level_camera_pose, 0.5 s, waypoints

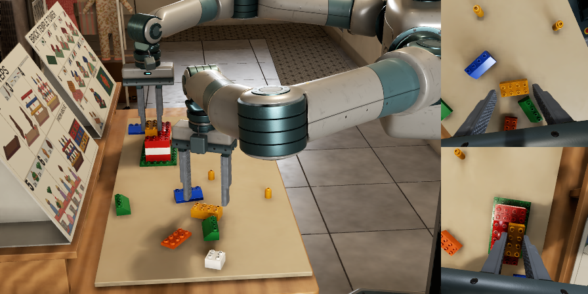R -193 618 1526, 0 100 0, -100 0 -4, 30. L -42 651 1192, 0 100 0, 95 0 -31, 75. Base. Camera 711, -1 41 91, 100 2 0
R452655632500600500400500496030 L489663548500600500595500469075 B500500500

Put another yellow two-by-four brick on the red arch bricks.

R452658632500600500400500496015 L490670548500600500595500469075
